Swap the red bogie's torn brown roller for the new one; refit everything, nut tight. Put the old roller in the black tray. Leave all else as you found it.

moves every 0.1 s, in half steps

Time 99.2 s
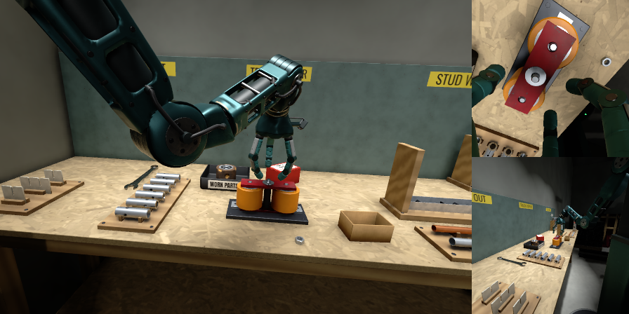C516 R525549390500600500491500400080t500430654i533519657m468519657e475515333

Rt500488500i532518498m468518498
Rt500492499i527515494m473515494
Rt500495499
Rt500496499
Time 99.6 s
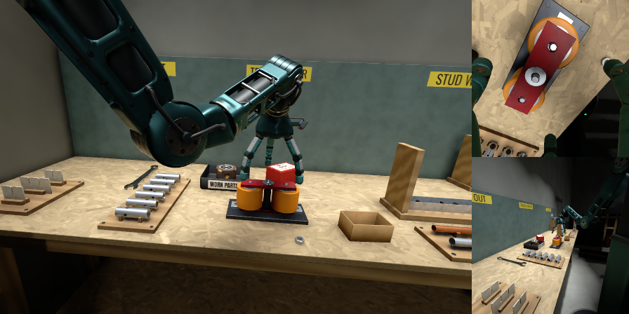C516 R525549390500600500491500400146t500417653i570540654m430540654e475515333

Ri503502498m497502498
Rt500505500i499500499m501500499
Rt500511502i490494502m510494502
Rt500533507i477487506m523487506
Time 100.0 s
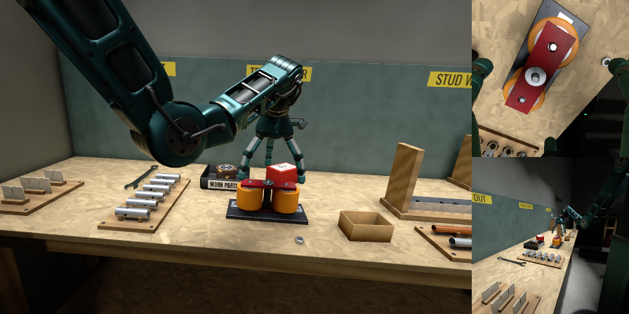C516 R525549390500600500491500400143t500420653i569540653m431540653e475515333

Rt500534506i477487505m523487505
Rt500529502i477487502m523487502
Rt500516499i478487500m522487500
Rt500511498i482489498m518489498
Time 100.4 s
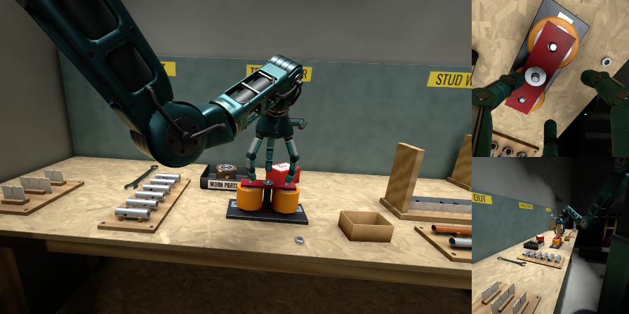C516 R525549390500600500491500400074t500458659i541523658m459523658e475515333

Rt500510497i486492497m514492497
Rt500512494i491495496m509495496
Ri493496496m507496496
hold
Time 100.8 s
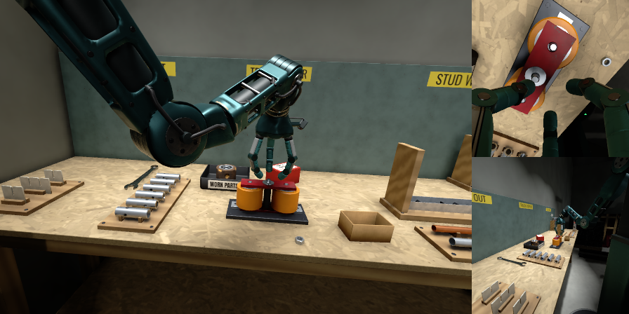C516 R525549390500600500491500400042t500471653i526515654m474515654e475515333

Ri498499499m502499499
hold
R500500497500502500500t500490499i510506498m490506498
R509500485500506500500t500490491i508504489m492505489
R519500469500512500500t500497487i502501484m498501484
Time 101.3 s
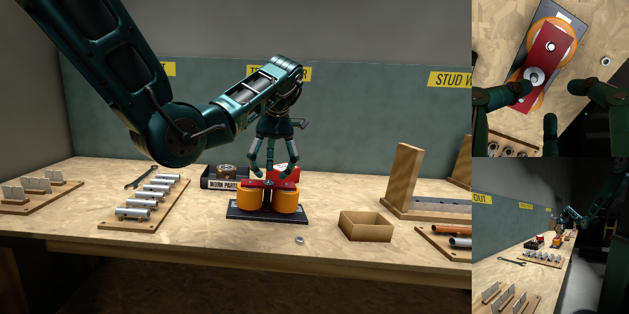C516 R525549389500600500490500400048t500467651i528516651m472516651e475516333

R529500447500520500500t500504487i497498488m503498488
R538502430500528500500t500508493i493496494m507496494
R545506419500532500500i493496498m507496498
R546514418500534500500t500504499
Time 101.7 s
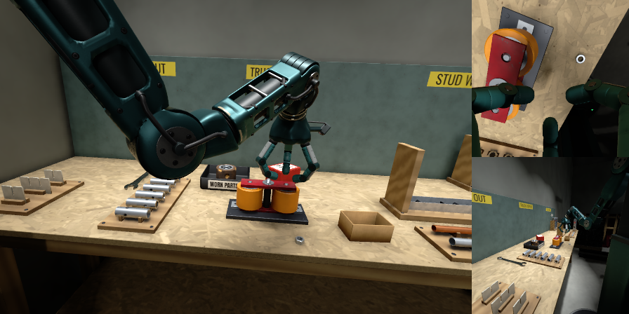C516 R533550375500600501471501404037t500472637i523513637m477513637e476518326

R541538427500530500500t500504500
R533566442498524501500t500495502i497498499m503498499
R520584465497514500500t500503500i499500500m501500500
R507588486499506498500
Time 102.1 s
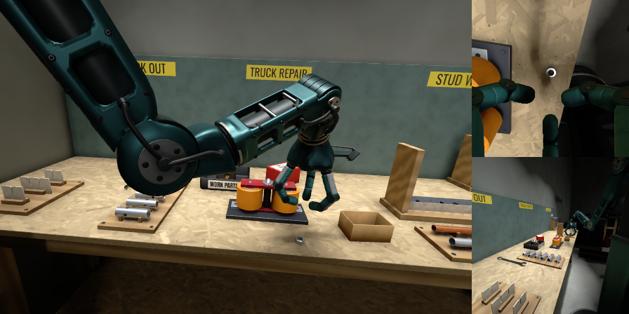C516 R540562363499600500455500411032t500472638i519511636m481511636e474520320

R500576497
R498552501
R498526501
hold
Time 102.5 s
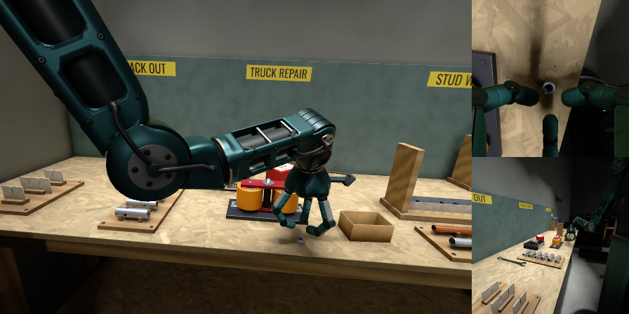C516 R540574363500600500454500411029t500477637i520511636m480511636e472521319

R500500500
hold
R501502502
R503512500500494500500
R504526502500490500500
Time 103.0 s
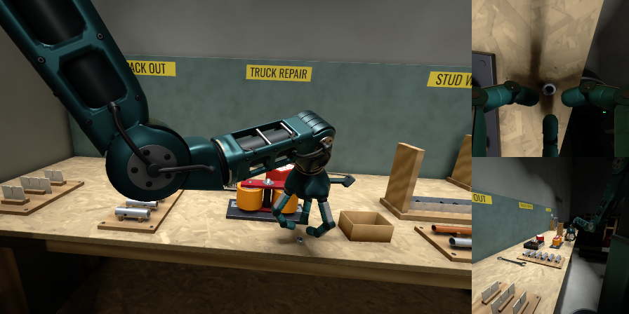C516 R540575363500600500456500410029t500477637i520511636m480511636e472521319

R503534500500492500500
R501538502
R500532500
R498524501
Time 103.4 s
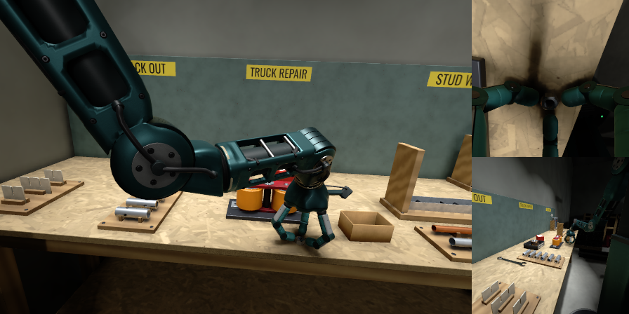C516 R540582363500600500459500409029t500477637i520511636m480511636e473520319

R500512500
hold
hold
Rt500502499i498499500m502499500
Rt500505499i496498500m504498500
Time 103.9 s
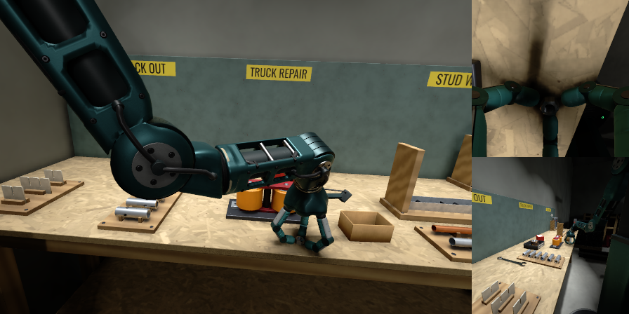C516 R541584363500600500459500409027t500478636i519511636m481511636e473520319

Rt500504500
Rt500504500i496498500m504498500
Rt500503500i496498500m504498500
Rt500504500i496498500m504498500
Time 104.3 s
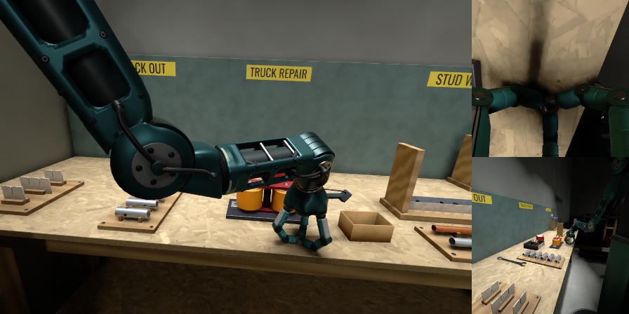C516 R541584363500600500459500409016t500483637i514508636m486508637e473520319

Rt500501500i496498500m500500501
Rt500502498i496498497m504498497
Rt500510492i486492488m515492488
Rt500514489i482490483m520489482
Rt500513491i483490485m518489485
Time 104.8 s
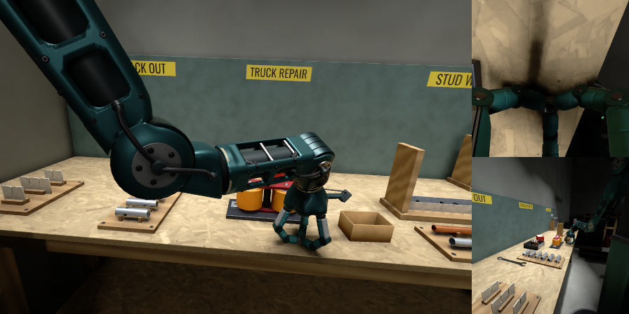C516 R541584363500600500459500409014t500484635i513507635m487508635e473520319

hold
hold
R500484500
R500464500
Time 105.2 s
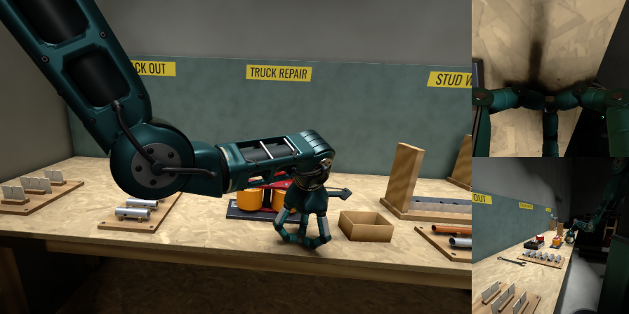C516 R541582363500600500459500409014t500484635i513507635m487508636e473520319

R500440500
R499420498
R497402503500496500500t500514490i481489484m519489483
R496396508500488500500t500515488i479488481m521487480
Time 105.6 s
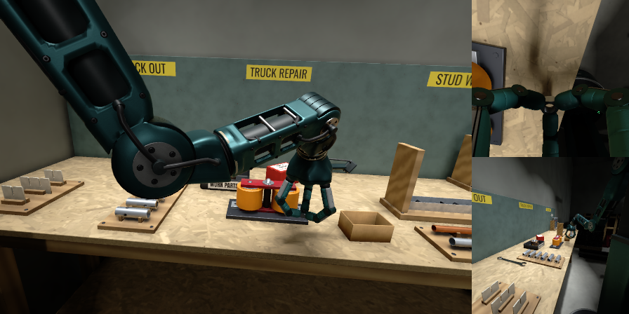C516 R540564363501600500461501408014t500484635i513507635m487508636e474520320

R491412523498472501500t500517487i477487478m523486477
R485436535498456501500t500518486i476486477m524486476
R480464545498442501500t500517487i478487478m523486478
R478486549501436502500t500515489i480488481m521488481
